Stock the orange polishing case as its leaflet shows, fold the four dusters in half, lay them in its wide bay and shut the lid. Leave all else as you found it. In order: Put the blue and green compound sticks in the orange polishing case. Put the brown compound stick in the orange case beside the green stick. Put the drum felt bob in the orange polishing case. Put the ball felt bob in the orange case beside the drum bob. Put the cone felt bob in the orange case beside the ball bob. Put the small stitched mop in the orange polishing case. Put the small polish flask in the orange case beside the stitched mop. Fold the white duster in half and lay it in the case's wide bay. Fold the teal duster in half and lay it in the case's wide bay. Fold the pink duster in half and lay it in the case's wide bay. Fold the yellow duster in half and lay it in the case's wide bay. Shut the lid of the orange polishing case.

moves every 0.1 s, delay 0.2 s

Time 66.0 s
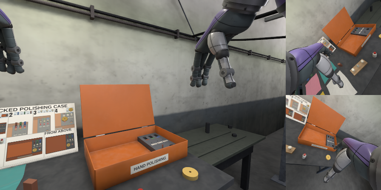C505 R538500322500600500487500599096t515488623i521606624m504606625r487607622e590504276 L435492306500600500513500401096t515512623i521394624m504394625r487393622e403501250 E492505

hold
E506510
E521535
E540567
E554592
E558598
E549582
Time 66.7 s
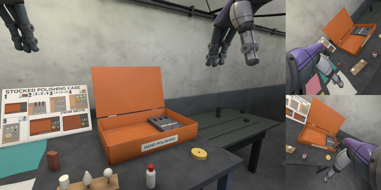C519 R551494315500600500501500600096t515488623i521606624m504606625r487607622e596498263 L447486314500600500500500400096t515512623i521394624m504394625r487393622e407495263 E500518

E531551
hold
hold
hold
hold
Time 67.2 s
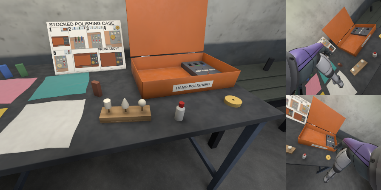C535 R565487307500600500518500598096t515488623i521606624m504606625r487607622e602491247 L463479324500600500482500402096t515512623i521394624m504394625r487393622e415488280 E510535

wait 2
E503500
E521500
E551500
E583500
E603500
E605500
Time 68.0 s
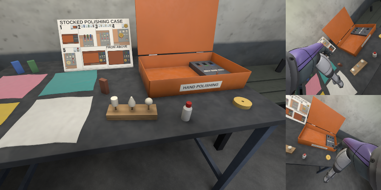C535 R575487298500600500530500595096t515488623i521606624m504606625r487607622e603491234 L476479328500600500470500405096t515512623i521394624m504394625r487393622e423488290 E517535

E589500
E557500
hold
hold
hold
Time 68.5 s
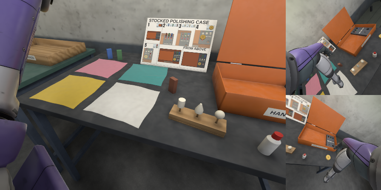C535 R599487257500600500570500572096t515488623i521606624m504606625r487607622e596491187 L524479328500600500430500428096t515512623i521394624m504394625r487393622e460488318 E544535

hold
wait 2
E498502
E487519
E467549
E445581
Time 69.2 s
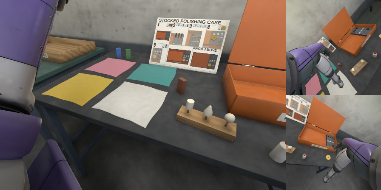C536 R600486257500600500570500571096t515488623i521606624m504606625r487607622e596490187 L524479328500600500430500429096t515512623i521394624m504394625r487393622e460488319 E544536

E431602
E429604
E441586
E464553
hold
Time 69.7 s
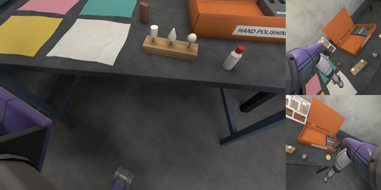C564 R585476294500600500543500590096t515488623i521606624m504606625r487607622e603480226 L490469337500600500457500410096t515512623i521394624m504394625r487393622e433478308 E525564

hold
hold
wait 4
R500501500 L500501500
Re502498498 Le497499500
Re503496497 Le495497501
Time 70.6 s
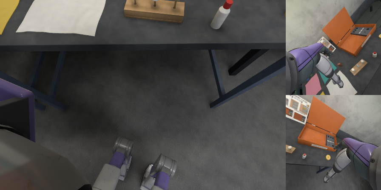C569 R581475300500600500538500592096t515488623i521606624m504606625r487607622e604479234 L484467338500600500462500408096t515512623i521394624m504394625r487393622e428476305 E522569

Re504495497 Le494496501
R500501501e505495496 Le493495501
Re505493495 L500501501e492494500
Re505492494 Le491493500
Re506492494 L500501500e491493500
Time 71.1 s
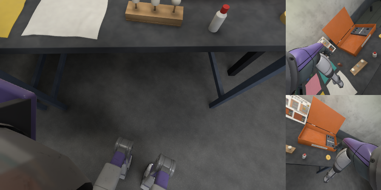C569 R581481302500600500538500592096t515488623i521606624m504606625r487607622e606482233 L485473339500600500462500408096t515512623i521394624m504394625r487393622e425479307 E522569

Re506492494 L500501500e491492500
Re505492494 Le491492500
Re505491494 Le491492499
Re505491494 Le492492499
Re504490494 Le492491499
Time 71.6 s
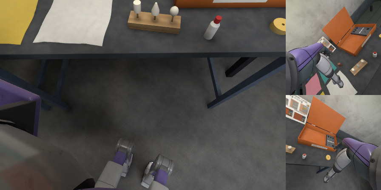C569 R582491304500600500538500592096t515488623i521606624m504606625r487607622e610487232 L486484342500600500462500408096t515512623i521394624m504394625r487393622e421485309 E522569

Re504490493 L500500500e492490498
Re504491494 L500500500e493491498
R500499499e503492495 Le495493499
Re502493496 L500499500e496494499
Le497495499
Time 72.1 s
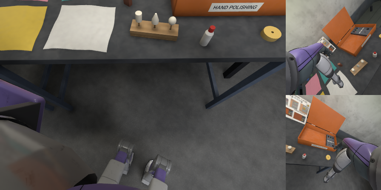C569 R583502306500600500538500592096t515488623i521606624m504606625r487607622e613492231 L487494344500600500462500407096t515512623i521394624m504394625r487393622e418491310 E522569

hold
hold
hold
hold
hold
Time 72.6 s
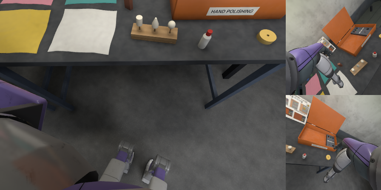C569 R584505306500600500538500592096t515488623i521606624m504606625r487607622e613494231 L487497344500600500462500407096t515512623i521394624m504394625r487393622e418493311 E522569

Lr500502500
Li501500500m501500500r500520501
Li502500500r501551487
Li502500500m502500500r502561457
Lr502540448
Lr502513465
Lr501501488
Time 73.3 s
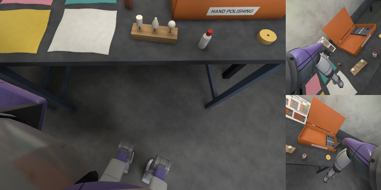C569 R584504306500600500538500592096t515488623i521606624m504606625r487607622e613494231 L487497344500600500462500407096t515512623i523395624m506394625r489456592e418493311 E522569

Lr500500495
Lr500499496
Rr500499500
Ri501500500m501500500r500480501 Lr500500499
Ri502500500m502500500r501448487
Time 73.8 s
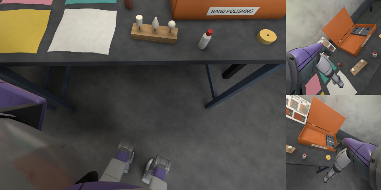C569 R584504306500600500538500592096t515488623i521606624m504606625r487607622e613494231 L487497344500600500462500407096t515512623i523394624m506394625r490460567e418493311 E522569

Ri502500500r502438457
Rr502461448
Rr502488463
Rr501499488
Rr500500495
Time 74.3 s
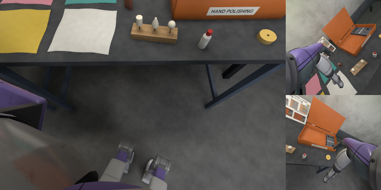C569 R584504306500600500538500592096t515488623i523605624m506606625r490540575e613494231 L487497344500600500462500407096t515512623i523394624m506394625r490460566e418493311 E522569

E499498
E491481
E478452
E465423
E459409
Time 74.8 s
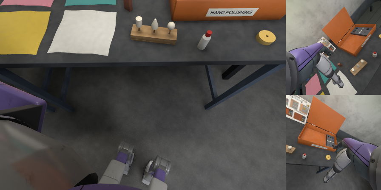C567 R582505307500600500536500593096t515488623i523606624m506606625r490540566e613494232 L485497343500600500464500407096t515512623i523394624m506394625r490460566e416493308 E521566

E462415
E474442
hold
hold
hold
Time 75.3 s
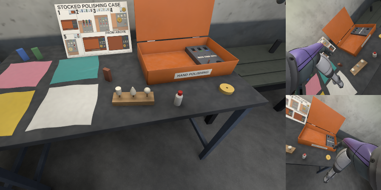C543 R568513314500600500519500598096t515488623i523606624m506606625r490540566e612502246 L465505332500600500481500402096t515512623i523394624m506394625r490460566e404501285 E511543

hold
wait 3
B501501501
B502504502
B503508504
B505512506
